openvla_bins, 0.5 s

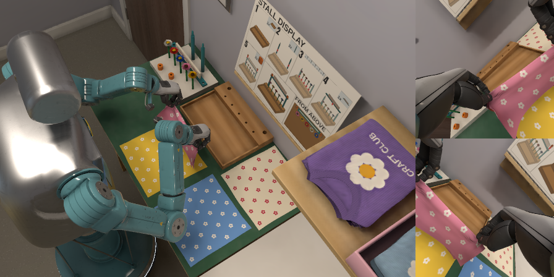R -33 20 1413, -1 50 86, 85 -44 27, 0, tips 14 44 122, 22 47 125, 3 46 125. L -134 -125 1497, -2 50 86, -85 44 -28, 0, tips 20 -49 122, 22 -62 124, 5 -45 123. Base. Camera 1399, 2 -51 -86

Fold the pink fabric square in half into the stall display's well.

151 117 137 128 128 128 0 128 128 128 128 128 128 128 128 128 149 118 137 128 128 128 0 128 128 128 128 128 128 128 128 128 128 128 128
